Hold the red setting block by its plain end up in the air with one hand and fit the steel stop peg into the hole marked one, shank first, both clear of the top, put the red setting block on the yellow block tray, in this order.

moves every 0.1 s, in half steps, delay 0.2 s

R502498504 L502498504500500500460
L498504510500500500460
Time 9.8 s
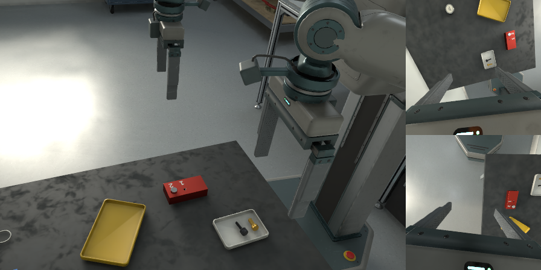C538 R487624460500600500526500404128e506568542 L540607359500600500474500596128e623554343

L493512521499498503460
L485526537498498505482
L475538553497496508500
L468552567497496508500
L463560579496496511500
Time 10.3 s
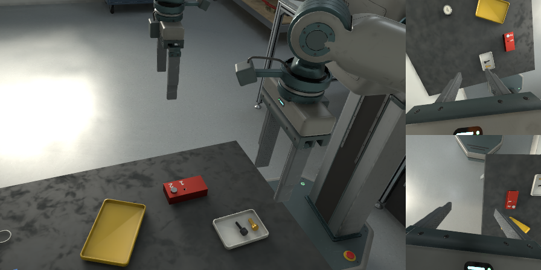C538 R488624460500600500526500404128e506568542 L537612364498600499472500596070e621555343

L460566587496496511500e450508511
L459566589497494513500e445502516
L457566588497494513500
L458566587497494513500
L458568587497496513500
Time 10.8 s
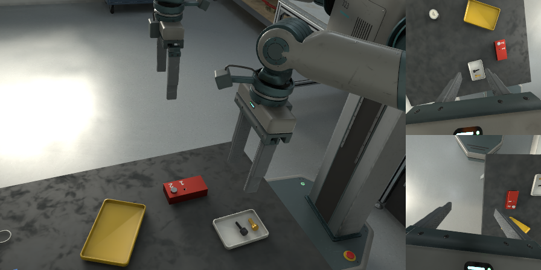C538 R487624460500600500526500404128e506568542 L528627383490599496468501595070e610556346

L458568587497496513500
L459570585497494513500
L461572584497494513500
L464574576496496511500e421526539
L470572566498498510500
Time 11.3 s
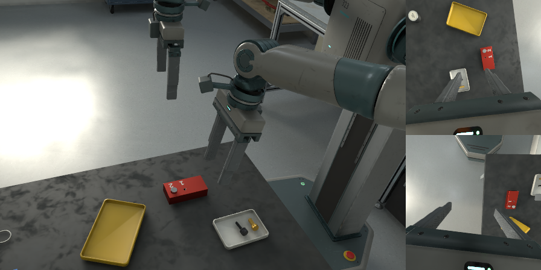C538 R487624460500600500526500404128e506568542 L518644402481598492464501593070e593561352

L478562551499498507500
R503498501 L485548537498498505500
L489528523500498504500
hold
L500502504
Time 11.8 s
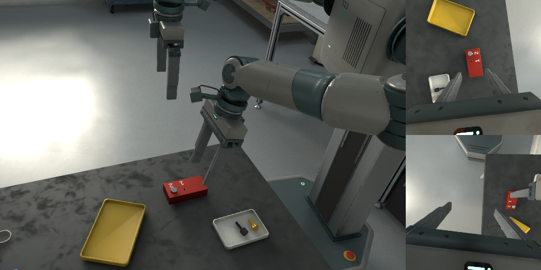C538 R488624460500600500526500404128e506568542 L513657413477597490462501592070e581566358

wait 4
L502496504
hold
L503496505
L502496504
hold
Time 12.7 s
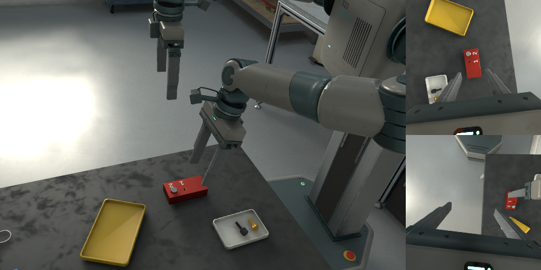C538 R488624460500600500526500404128e506568542 L513658413476597490462500592070e581567358

hold
L503500501498500501496
L501512502
L501530502
L500546500
L502556499
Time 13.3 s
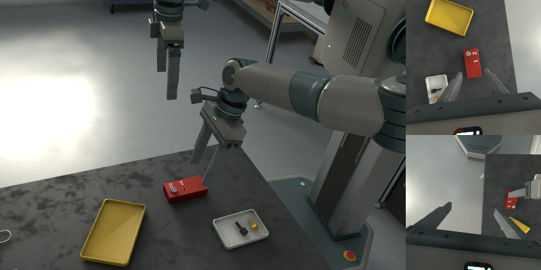C538 R488624460500600500526500404128e506568542 L513659413476596490462500592066e580568358

L503550501
L502538504
L502520504
hold
L501500502
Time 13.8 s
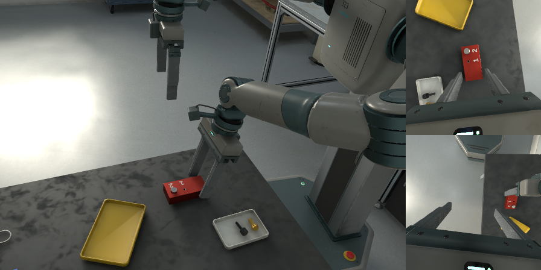C538 R488624459500600500526500404128e506568542 L513670413476597490462500592066e579574359

L501498502500500500460
L501498502500500500460
L501498502500500500460
L501498502500500500490
L501498502500500500490e494494505
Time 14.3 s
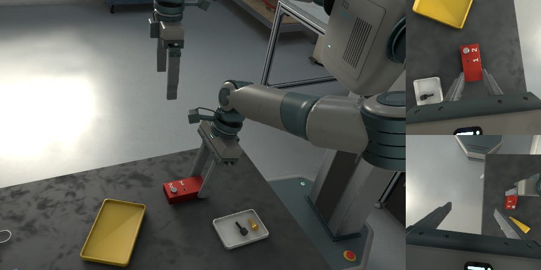C538 R488624460500600500526500404128e506568542 L512670413476596490462500592050e579574359

L501498502500500500490e494494505
Le494496505
hold
hold
hold
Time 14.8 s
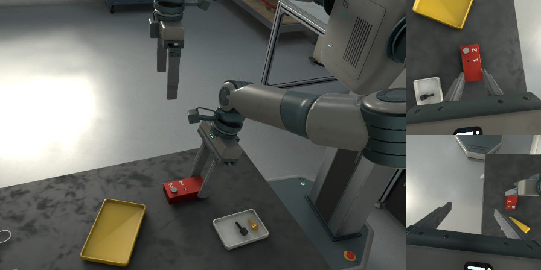C538 R488624460500600500526500404128e506567542 L512670413476596490462500592050e579573359

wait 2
R503496501498502496460 L503488501
R506492499497506490460 L503476501
R511490495497510481460 L501458502
R515486490496512473460 L500444504498502501500
R518484487494516470460 L504430507498506501500
R517482485492518466476 L507420510498514501500
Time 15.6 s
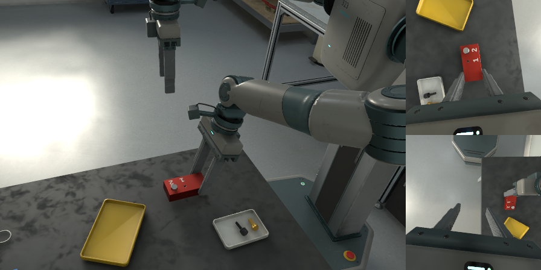C538 R489623458510599498521496402048e506568540 L513665413476597490462500592050e580570359

R519478484493520463500 L510424515498520501500
R519478484493518463500 L512432516498526501500
R519478484493518463500 L513442518498530501500
R517480485493518463500 L513446518499532503500
R516476483493520463500 L513450518499530503500
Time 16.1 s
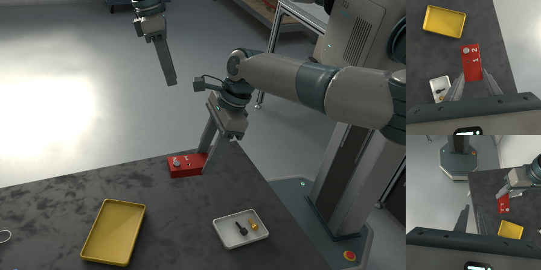C538 R492619454537592490504488401024e507572535 L514650416475597493478501598050e584562357

R516476483493520463500 L514450520499530503500e516472497
R518476482493520463500 L514450520498530501500
R517476485493518463500 L514450520498532501500
R516474483493518463500 L514450520498532501500
R515476481493518463500 L513450518498530501500
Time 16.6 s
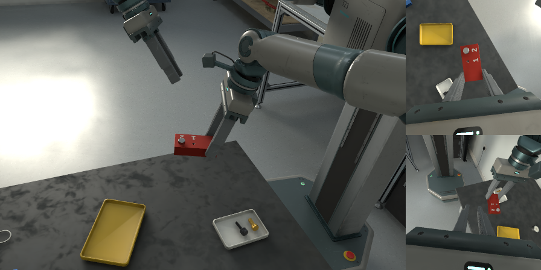C538 R496614450560577478485484402024e508577530 L517639420473596499503502600050e588556356

R515476481493520463500 L515450517499530503500
R514474484493520463500 L514450520499530503500
R514472484493520463500 L515450522497530504500
R514472482493518463500 L515450522496530502500
R514474482493518463500 L514452520498530501500
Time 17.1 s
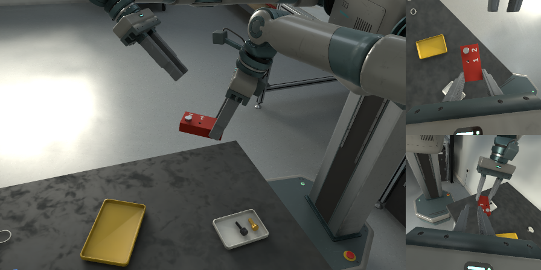C538 R498608445575555464465486407024e509583528 L520628423473596505527503596050e592552355

R515476481493518463500 L513454518500528500500
R519482480494518465500 L513460513501526502500e510486502
R524490477494516470500 L512464514499522503500
R530504479497510479500 L510470511499516503500
R531512482 L507478510498512501500
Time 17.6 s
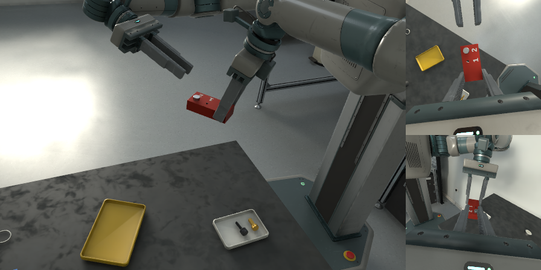C538 R501604439581532451450494413024e509592530 L523619427474596510547504588050e594548355

R523512489 L505486506
hold
L502494504501500502500
hold
hold
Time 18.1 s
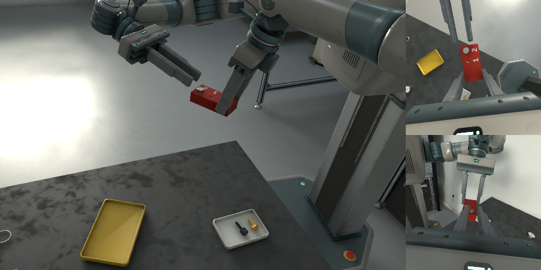C538 R505606436582528449448496414024e509597532 L524617428474596510552505585050e594547355

hold
L501496502
R504498504
R506496508
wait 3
R513506496499502498500
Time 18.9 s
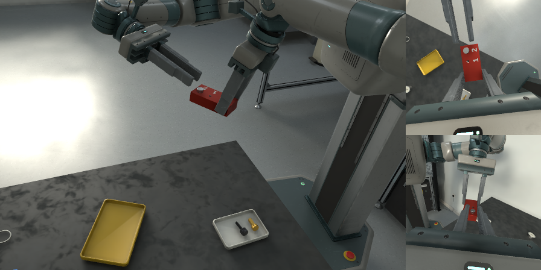C538 R506606437582528449448496414024e509597533 L524617428474596511552504585050e595547355

R523514489
R529516486
R525512488
R519506493
hold
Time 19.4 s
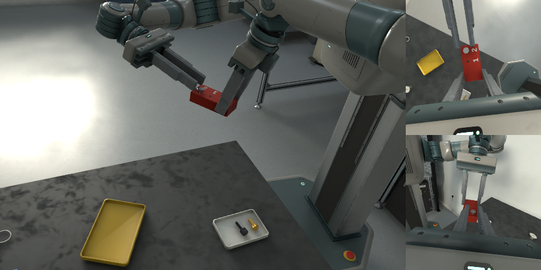C538 R509608434582527449448496415024e509601534 L524617427474596511552504585050e595547355

hold
R502498504500500500497
hold
R504498503500500500497
hold
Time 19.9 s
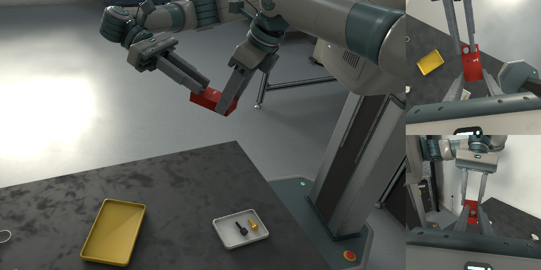C538 R510609434581527449448496415021e510602534 L524617428474596511552505585050e595547355

R504498503500500500497
hold
R502498504500500500497 L502496504501500502500
hold
hold
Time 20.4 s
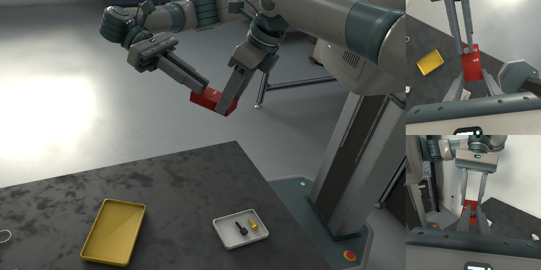C538 R511609433582527449448496415015e510602534 L524617428474596511552504585050e595547355

hold
R502494504
R502492504
R502488504
R504484503498500501500
R504480503
R504478503
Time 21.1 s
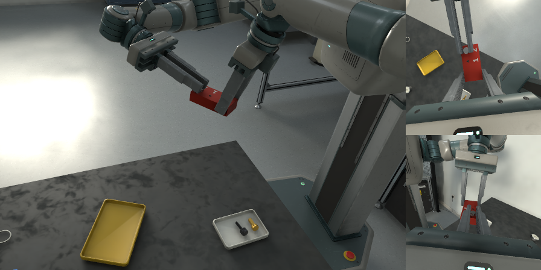C538 R511608434582527449448497415015e509601534 L524617428474596511552504585050e595547354

R502478504
R502478504
R502480504
R504482503
R504482504
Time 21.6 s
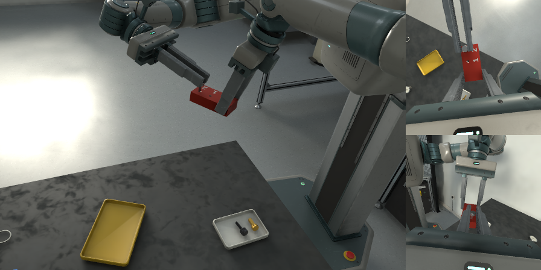C538 R511604434581527449448496415015e509599534 L524617428474596511552504585050e595548355

R504484504 L501494502
hold
hold
R504496503
hold
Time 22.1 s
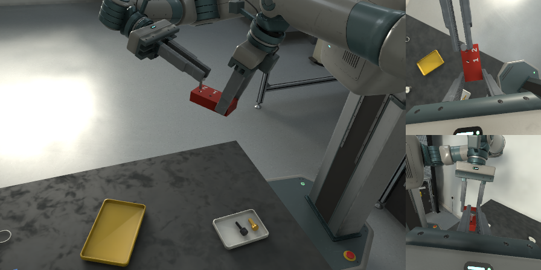C538 R511601434581527449448496415015e509598534 L524617428474596511552504585050e595547355

hold
R504496498500510500500 L503496505501490502500
R506496495500520500500 L504496509501480502500
R509496491501528502500 L504496513501472502500
R512496492499534503500e491522576 L503496516501468502500
R513496491499536503500 L503496516501466502500
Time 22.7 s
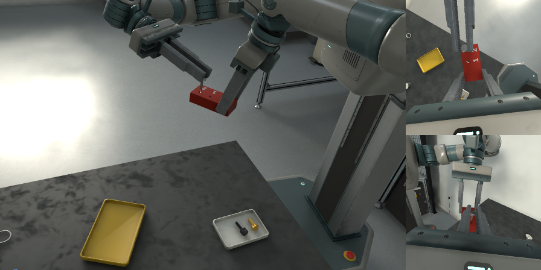C538 R512601432576528441440496420015e508601541 L524617428473596508543504590050e594546355

R514498493498538501500 L503496516503464501500
R514500493498538501500 L503496514503464501500e479480521
R515502495498536501500 L503498514503464501500
R514500497498532501500 L503496514501468502500
R513500500498528501500 L502496513501472502500
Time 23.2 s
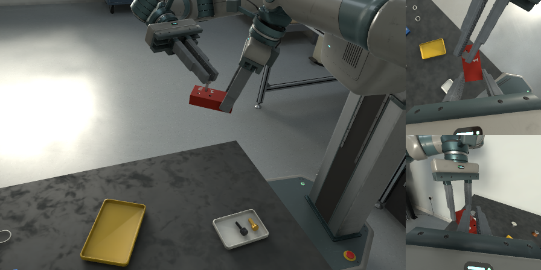C538 R514601430555529422419495441015e507604559 L524617431471596502516503599050e590542360

R510500502498518501500
L500496504500492500500
R504500500
R503500501
R503500501
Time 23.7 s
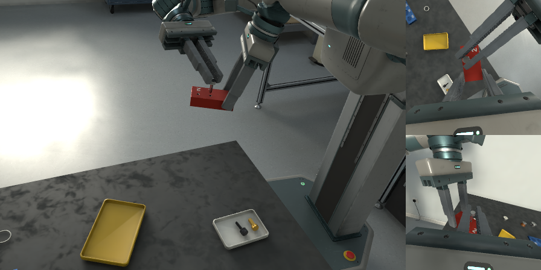C538 R516602429544528415412494452015e507604566 L524617433471596498502503600050e587540362

L504496503
hold
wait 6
R503500501499502498500
R503504501
R503504501497502499500
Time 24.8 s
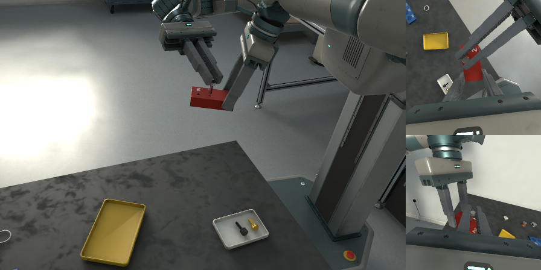C538 R516602429544528415412494452015e507605566 L524617433471596498503503600050e587540362

R501502502
R501502502
R502502504
R504504503
R503506501
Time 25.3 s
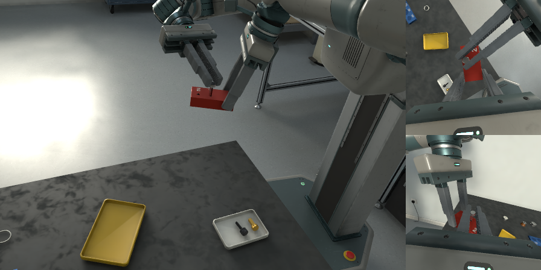C538 R516603429544527414412494453015e507606567 L524617433471596498503503600050e587540362

R501510502
R501512502 L501494502499500503500
R501516502
R503514501
R503516501
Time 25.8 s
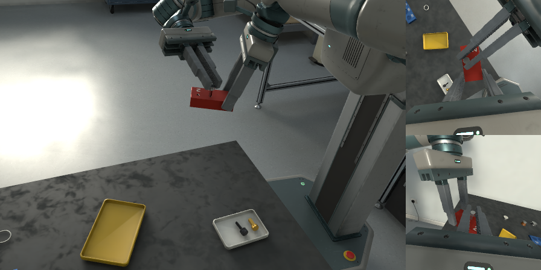C538 R516605429544527414412494453015e508608567 L524617433471596498503503600050e587540362

R503514501
R501512502
R501510502
R501506502
hold
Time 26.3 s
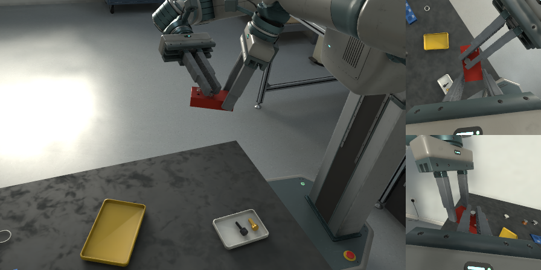C538 R516609429544527414412494453015e509610567 L524617433471596498503503600050e587540362

R503500501
R504496503
hold
hold
hold
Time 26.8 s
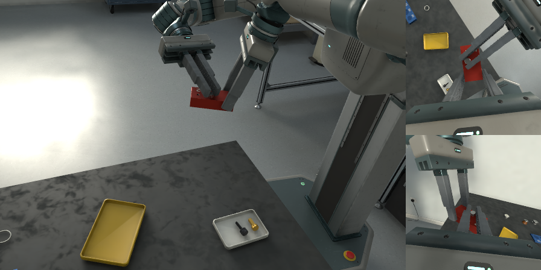C538 R516609429544527414412494453015e509611567 L524617433471596498503503600050e587540362

R501498502500500500513
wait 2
R503496501 L504496503
R502496504
R497488513
R491480527
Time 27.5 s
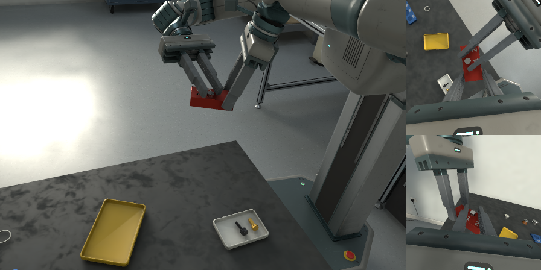C538 R516609429544527414412494453028e509610567 L524617433471596498503503600050e587540362

R483468542
R480460550
R481458547
R485466538
R494480523
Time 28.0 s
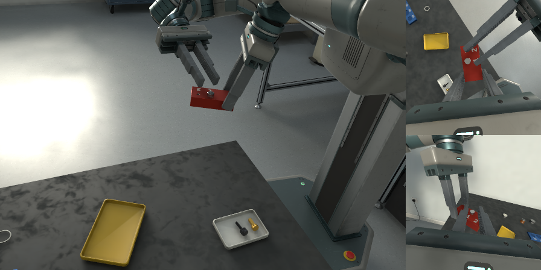C538 R512604436543527414412494454028e508607573 L524617433471596498503503600050e587540362

hold
hold
hold
R497494517 L494500496501494502500
R488492535 L485508487501488502500
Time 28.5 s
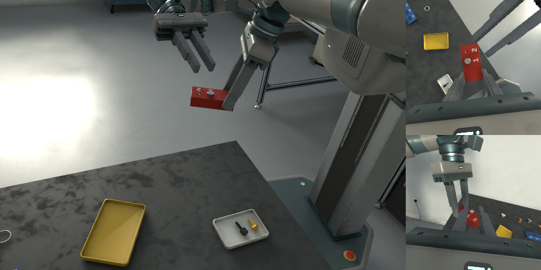C538 R510600440544527414412494453028e508606575 L524617433471596498503503600050e587540362

R479488557 L473516477501478502500
R475486571 L463524469500470500500
R476486570e508490547 L452528461500464500500
R481490556e506492535 L449532456501460502500
R490494534 L447534452501458502500
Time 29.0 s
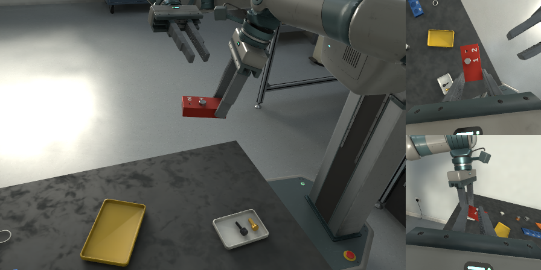C538 R506598452543527414412494454028e510605584 L517622427472596493485503599050e584543363

L447536452501458502500e471520514
L446536453501458502500e469520518
L446534453499456503500e467522519
L446534453499456503500e465526519
R503496501 L447534455499458503500e465526519
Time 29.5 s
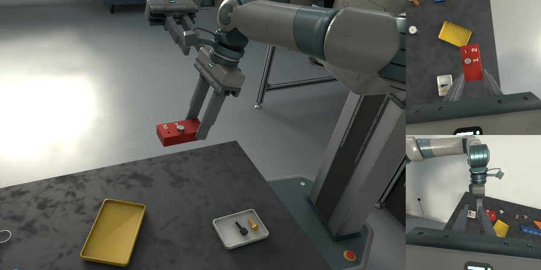C538 R504598456544527414412494453028e510605587 L504631416476596485452502588050e578548366

L448534454502458504500e464526522
L447534455502458504500
L448534454501458502500
L447534455499458503500
L447534455499458503500
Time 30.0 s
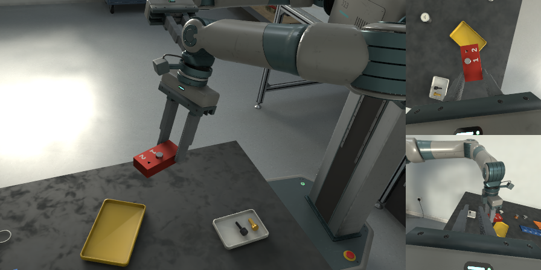C538 R504598456544527414412494453028e510605587 L492640405482596479426501567050e570554370

L447534455499458503500
L447534455501458502500
L447534457501458502500
L447534457499458503500
L450540458499458503500
